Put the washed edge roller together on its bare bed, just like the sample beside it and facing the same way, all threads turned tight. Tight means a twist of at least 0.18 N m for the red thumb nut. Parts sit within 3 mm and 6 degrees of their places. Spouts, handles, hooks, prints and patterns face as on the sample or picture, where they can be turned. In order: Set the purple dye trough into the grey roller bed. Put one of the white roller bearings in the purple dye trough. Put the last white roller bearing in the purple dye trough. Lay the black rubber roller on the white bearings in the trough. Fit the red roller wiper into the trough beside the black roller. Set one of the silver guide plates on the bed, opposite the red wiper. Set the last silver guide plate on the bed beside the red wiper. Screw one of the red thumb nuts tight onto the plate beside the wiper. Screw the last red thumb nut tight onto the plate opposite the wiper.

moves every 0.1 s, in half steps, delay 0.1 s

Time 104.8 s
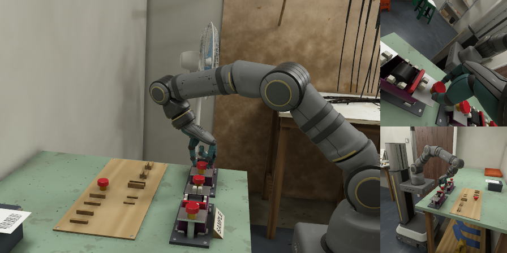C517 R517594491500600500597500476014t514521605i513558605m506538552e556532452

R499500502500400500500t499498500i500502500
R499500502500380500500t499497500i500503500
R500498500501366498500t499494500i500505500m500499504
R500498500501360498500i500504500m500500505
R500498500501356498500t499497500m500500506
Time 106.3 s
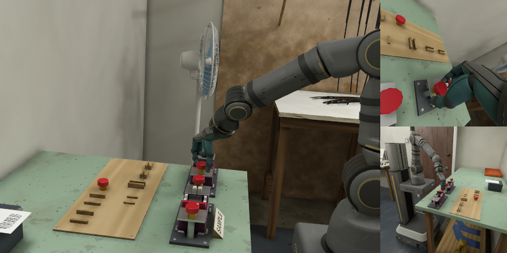C517 R517595490501600499434502575023t513515605i513564605m506536562e597511439

R499498504502426501500
R498498503502428501500
R497498501502420501500
R496498499501408503500
R494496501499394504500
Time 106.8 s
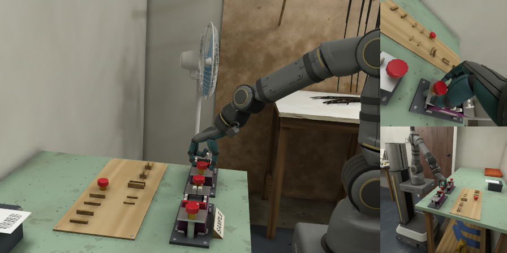C517 R518595491502600499408502538023t513515605i513564605m506536562e596511440

R494496501499380504500
R494496501499368504500
R496496499499360504500
R498498499499356502500
R500500500499356502500
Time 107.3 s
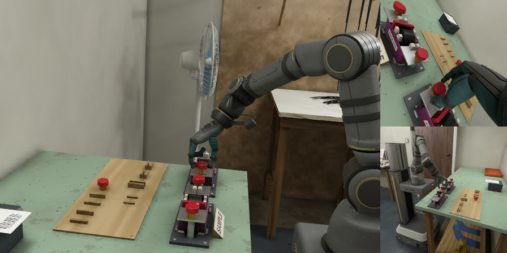C517 R517594491501600501413501451023t513515605i513564605m506536562e577517449

R503500499497356501500
R503500499498356499500
R501500498498360499500
R500500500498376499500
R500500500498400499500
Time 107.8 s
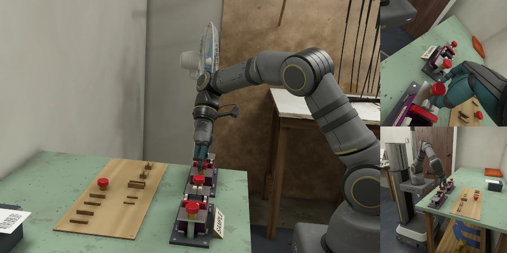C517 R517594491500600501494501400023t513515605i513564605m506536562e563528459

R500498500498436499500
R500498500498466499500
hold
hold
hold
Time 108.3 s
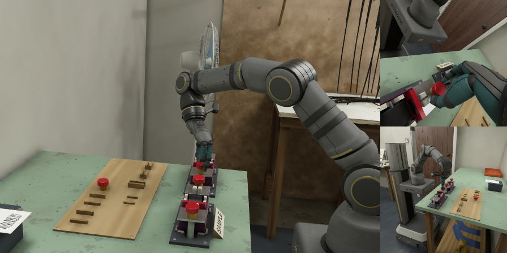C517 R517594491500600500530500405023t513515605i513564605m506536562e560532461

hold
R500500500500504500500t500506500i500495500
R500500500500508500500t500512500i500489500
R500500500500518500500i500489500
R500500500500532500500t501504499i501496499m500500499
R500500500500556500500t501509497i501494498m500500498
